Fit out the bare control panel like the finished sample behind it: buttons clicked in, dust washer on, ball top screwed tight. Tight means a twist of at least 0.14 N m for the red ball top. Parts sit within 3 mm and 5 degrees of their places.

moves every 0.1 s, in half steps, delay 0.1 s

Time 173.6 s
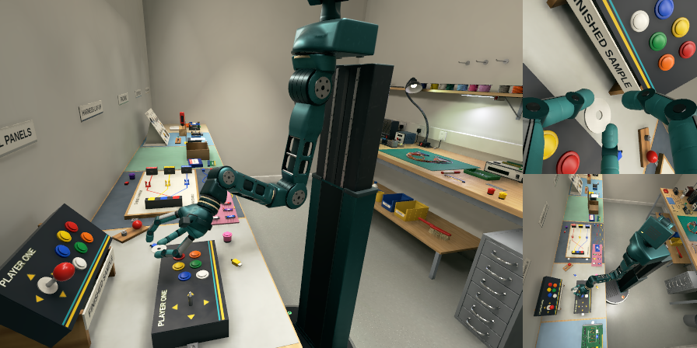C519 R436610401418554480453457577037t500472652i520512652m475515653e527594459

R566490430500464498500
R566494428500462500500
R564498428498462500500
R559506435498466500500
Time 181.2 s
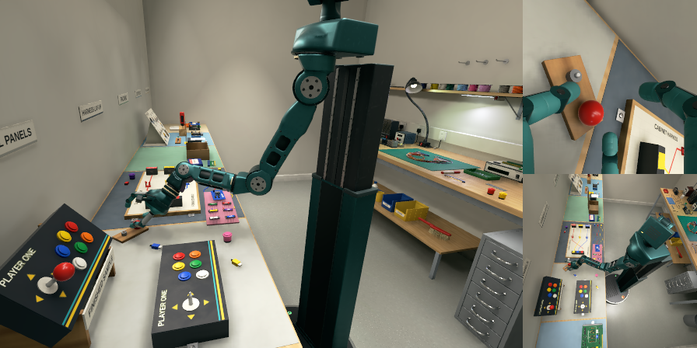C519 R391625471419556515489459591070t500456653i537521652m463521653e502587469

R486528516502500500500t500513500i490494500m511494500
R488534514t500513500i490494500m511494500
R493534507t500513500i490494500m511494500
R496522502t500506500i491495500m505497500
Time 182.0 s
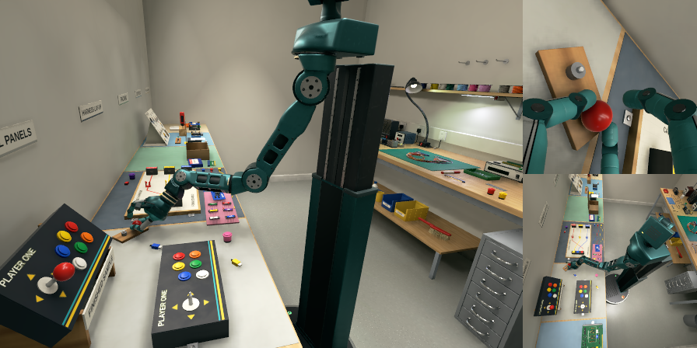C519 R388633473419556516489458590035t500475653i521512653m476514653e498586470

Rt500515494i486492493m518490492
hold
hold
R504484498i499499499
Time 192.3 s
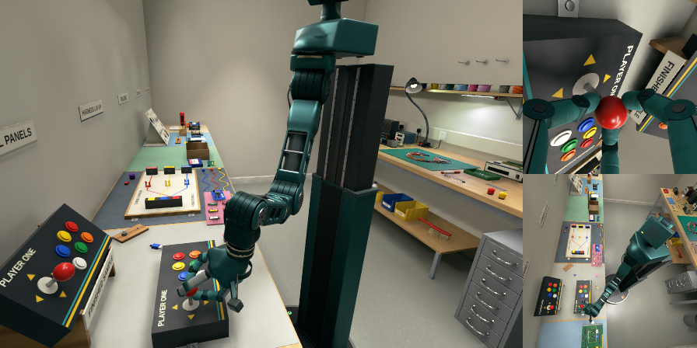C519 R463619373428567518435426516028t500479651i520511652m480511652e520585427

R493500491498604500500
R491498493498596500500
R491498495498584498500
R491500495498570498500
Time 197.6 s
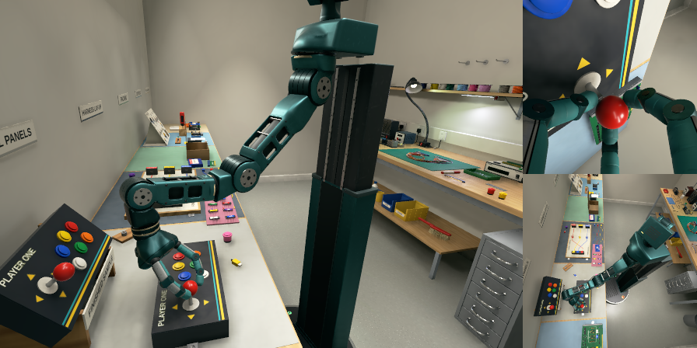C519 R461619374566568467560426470031t500477652i521512653m479512653e487568427

R505500505500584500500t500503500i494497498m506497498
R507500507500604498500t500507498i488493495m512493495
R511500505500612498500t500512495i481489491m517490492
R512500503500614498500i483490492
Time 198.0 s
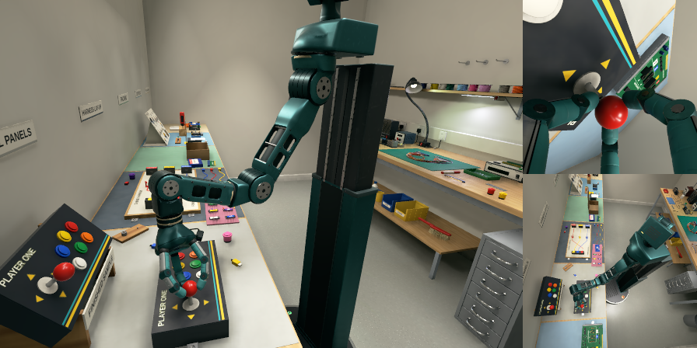C519 R462619374535568435533426441028t500478652i520512653m480511652e500582438

R512500501500612498500t500509496i486492493m514492493
R510500499500610498500t500507497i489494495m511494495
R510500497498608500500t500506497i490494495m510494495
R507500495498606500500t500505498i490495496m510495496
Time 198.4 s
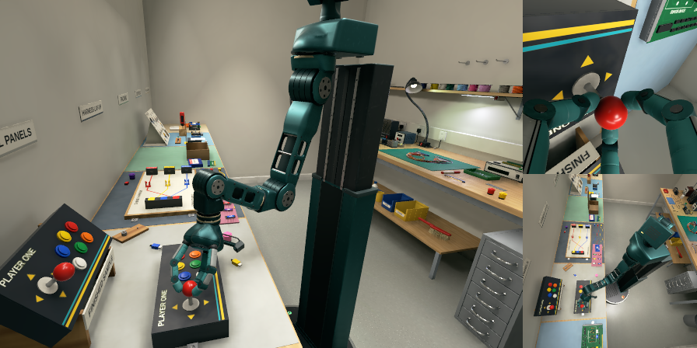C519 R462619374475568431477427436027t500479652i520511652m480511652e517591446

R507500493500606498500m510494495
R505500491500606498500t500508497i487493494m513493494
R503500490498610500500t500509496i486492493m514492493
R501500488498614500500
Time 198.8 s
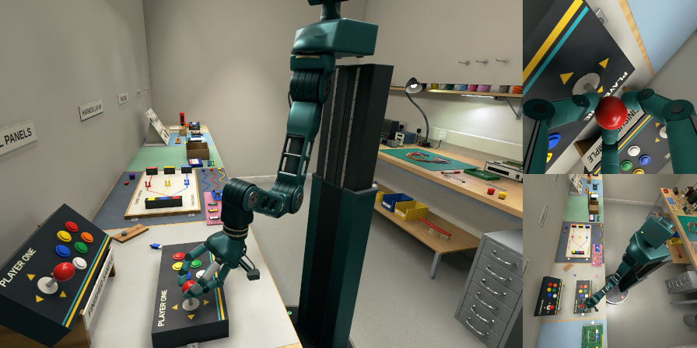C519 R463619374433568470438426472028t500479652i520511652m480511652e522590440

R499500488498614498500i487493494
R497500488498614498500t500509496i486492493m515492493
R495500489498610500500t500510496i484491493m516491492
R493500491498602500500i484491492m517491491
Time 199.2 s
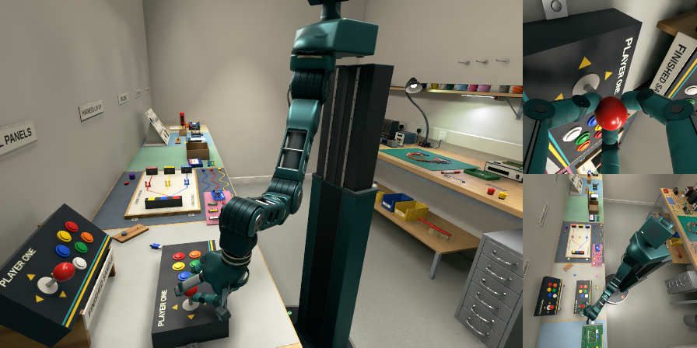C519 R463619373433567531439426529027t500479652i519511652m480511652e517579420

R493500493498592500500
R493500495498578498500i485492492m516491492
R493500495498560498500i485492493
R496500497498532500500
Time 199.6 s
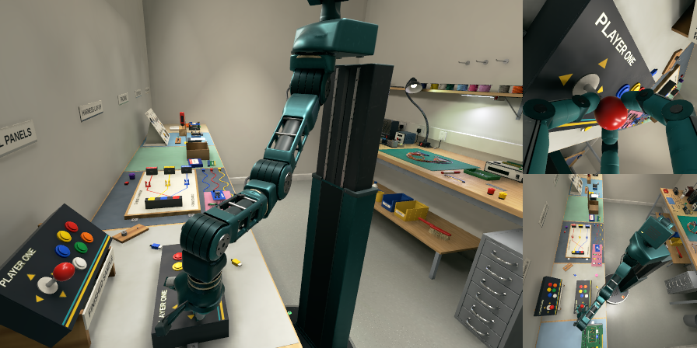C519 R462619373468567567472426561027t500479652i519511652m480511652e506561403

R498500498498510500500t500509496i485492493m515492493
Ri486493493
R500500498i486493493m514492493
Rt500506498i490495496m510495496
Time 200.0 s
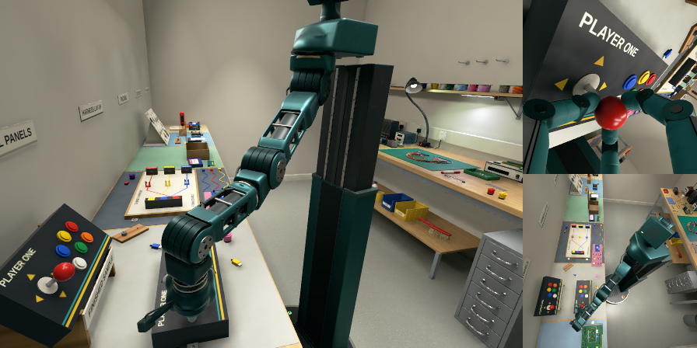C519 R462619373479568571481426565027t500479652i519511652m480511652e502554400

R500500498500496500500t500502499i497498499m503498499
R500500498500494500500t500499500i501500500m499500500
R500500500500488500500t500499500i501501500
R502500502500478500500t500498500i501501500m499501500
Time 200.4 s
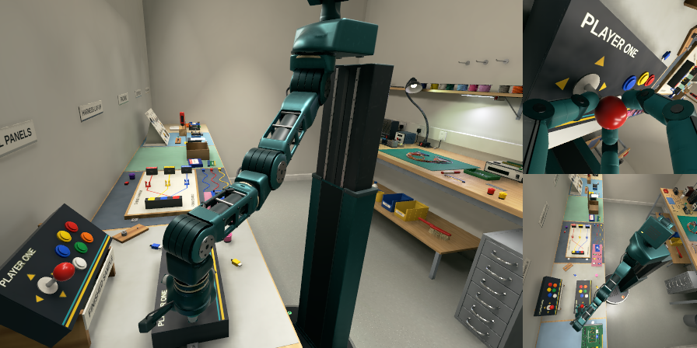C519 R462619373477568570479426564031t500478652i521512653m478512653e502555401

R504500503500460500500t500498499i502501499m499501499
R505502505500440500500t500494500i506503499m495503499
R507502507500420500500t500492500i507504499m493504499
R507500509502406502500t500493501i506503500
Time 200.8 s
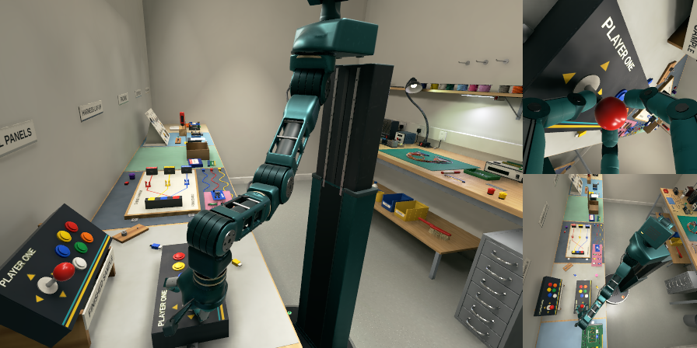C519 R462619373454568557458427553038t500473652i524514652m475514652e509567407

R505500511502400502500m497502500
R503502512502398500500
R501500512502396500500t500499500m501500500
R497500510500396500500
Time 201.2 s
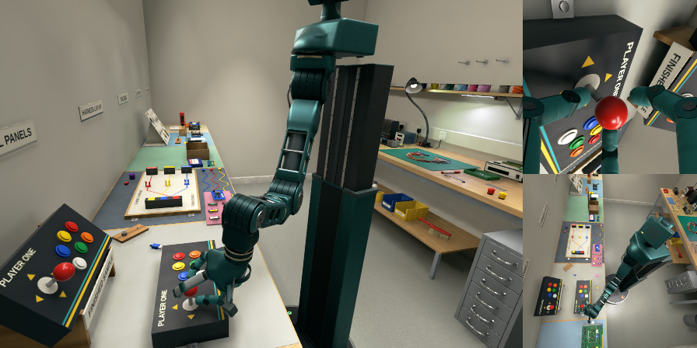C519 R463619374427568509433427509048t500468652i528516652m471517652e519583425

R497500508500396500500
R495500509500394502500
R493500507500394502500
R493500505500394502500
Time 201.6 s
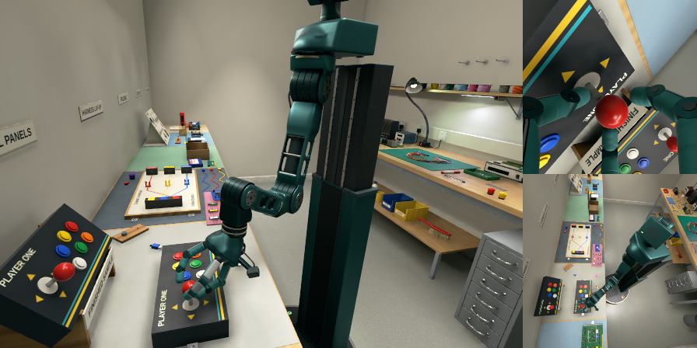C519 R463619374442568454446426459048t500467652i528516652m472516652e522591442

R492500503500396502500
R490500501502396500500
R490500499502394500500
R490500499500394502500
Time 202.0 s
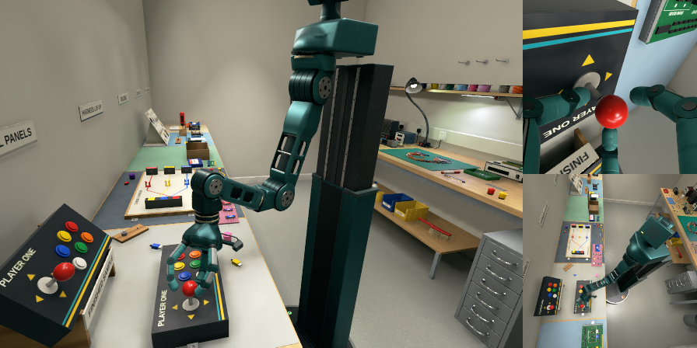C519 R462619374492568427491426433048t500467652i528516652m472516652e515590445

R492500497500396502500
R491500495500396500500
R493500495500394500500
R495500495500398502500
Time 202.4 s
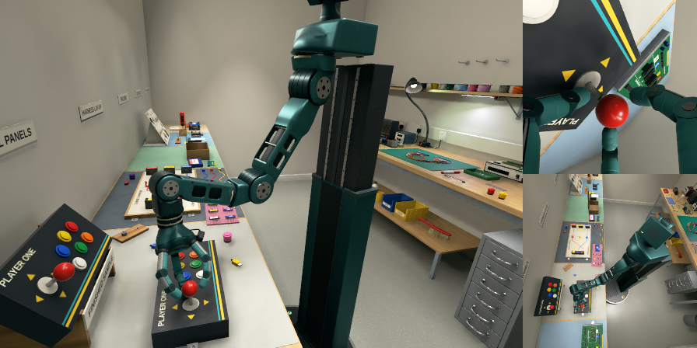C519 R461619374547567442541426447048t500467652i528516652m472516652e497580437

R497500494502412502500
R500500496502432502500
R502500498500462502500
hold
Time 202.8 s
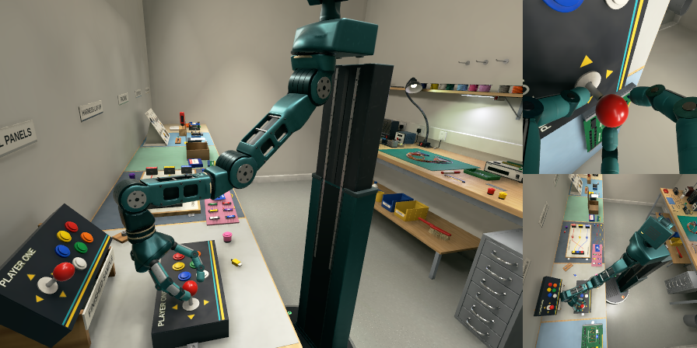C519 R461619374571567478564426480048t500467652i528516652m472516652e484563424

hold
hold
R500502502500502500500t500502500i498499500m502499500
R500502500500504500500t500508500i494496500m506496500
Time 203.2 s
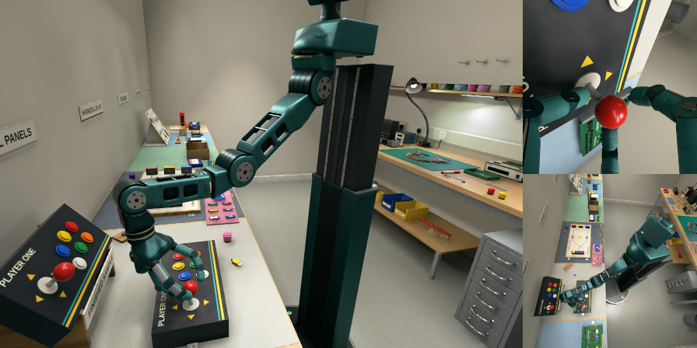C519 R461619374571568480565426481048t500467652i528516652m472516652e484562423

R500500500500508500500t500503500i498499500m501499500
R500498502500510500500t500504499i494497499m505497499
R500500502500514500500t500502500i499499500m501499500
R502500502500522498500t500504500i497498500m503498500
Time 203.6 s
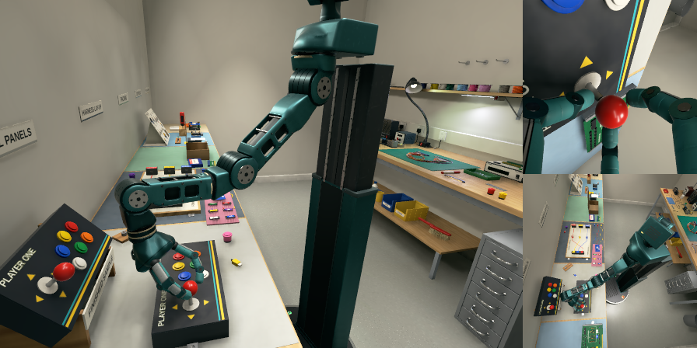C519 R461619374569568475564427477038t500473652i524514652m476514652e485564424

R502500504500540498500i497498501m503498501
R503502506500560500500t500503501
R507500507500584500500t500501500i499500500m501500500
R511500507500604500500t500504498i493496496m506497497
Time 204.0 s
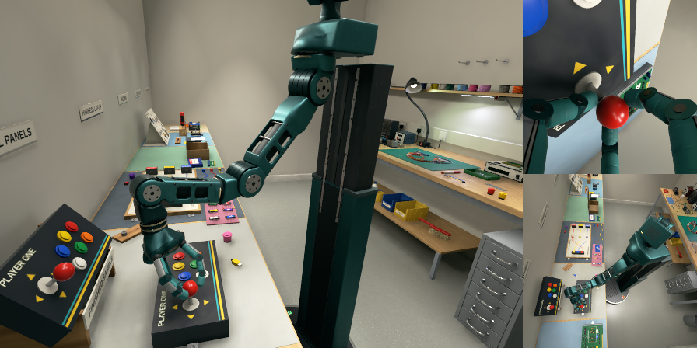C519 R461619374556568452551427456032t500477653i522513653m479512653e490573431

R511500505500614498500t500509496i487493494m512493494
R512500503500616498500t500511495i484491492m515491492
R512500501500614500500t500508496i488493494m512493494
R510500497498612500500t500506498i491495496m509495496
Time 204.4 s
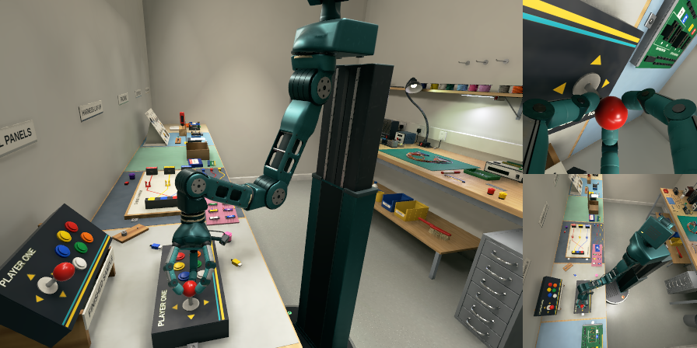C519 R462619374500568427500427432028t500479651i520511651m480512652e508587443

R509500495498610498500
R507498495498606498500t500507497i489494495m512493494
R505500493500606498500t500508497
R505500491500606498500t500506497i491495496m510494495
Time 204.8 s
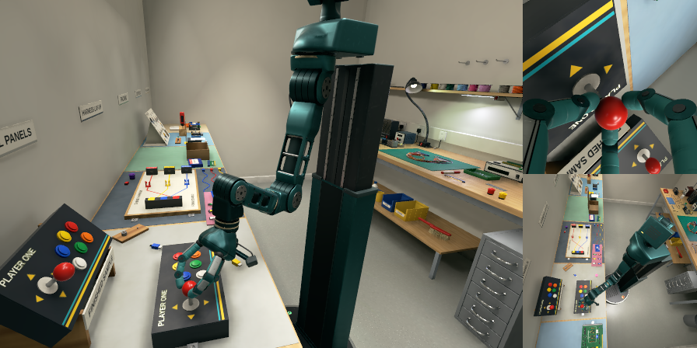C519 R463619374447568449451426454028t500479651i520512651m480512652e521591445

R503500490498608500500t500507497i489494496m511493495
R501500488498612500500t500508497i488493495m513492494
R499500488500616500500t500509496i486492494m515491493
R495500489500616498500
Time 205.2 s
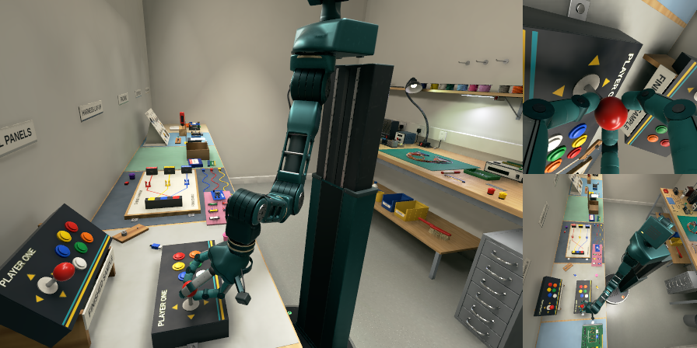C519 R463619373426567505433426505028t500479651i520511651m480512652e521587431

R495500491498612498500
R493500493498604500500
R491500493498594500500
R493498495498580500500
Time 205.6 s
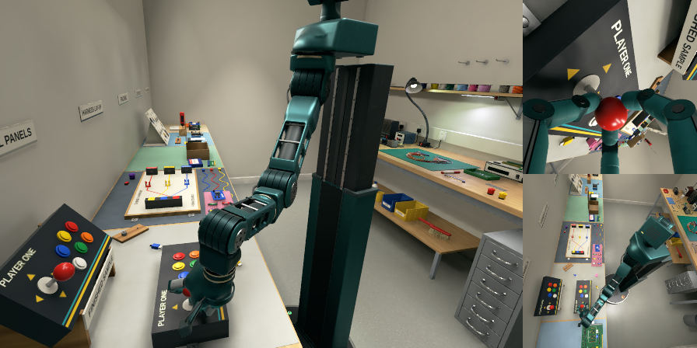C519 R462619373453567558458426552028t500479651i519511651m480512652e512571411

R494500497498564500500
R496500498498536500500
Rt500508497i488494494m513492493
Rt500509496i486493493m515491492
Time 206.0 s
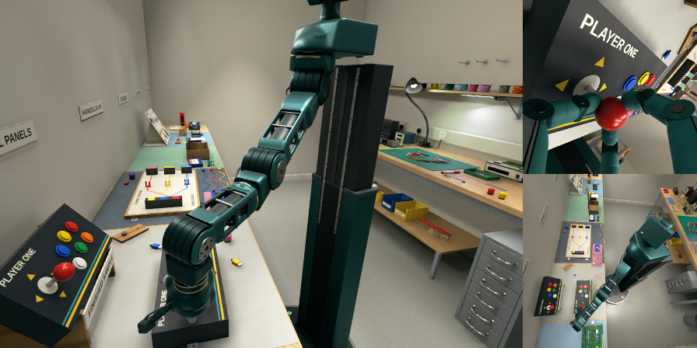C519 R462619373478567571481426565028t500479651i519511652m480512652e502555400

R500500500500500498500i486493493m515491492
Ri486493493
Rt500505498i491496496m510494495
Rt500504498i493497497m508495496
